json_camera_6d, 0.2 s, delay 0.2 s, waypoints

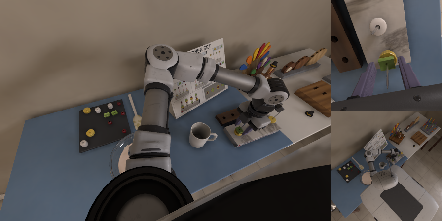R 337 77 604, 0 61 79, 33 75 -58, 40. Base. Head -22 52. Camera 607, 0 -61 -79
{"arm": {"position": [0.337, 0.077, 0.604], "rotation": [0.943, -0.261, 0.205, 0.332, 0.748, -0.575], "gripper": 0.040}, "base": [0.000, 0.000, 0.000], "head": [-0.385, 0.908]}

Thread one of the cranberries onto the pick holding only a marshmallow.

{"arm": {"position": [0.329, 0.038, 0.553], "rotation": [0.945, -0.255, 0.206, 0.328, 0.746, -0.579], "gripper": 0.031}, "base": [-0.001, 0.000, 0.000], "head": [-0.386, 0.908]}
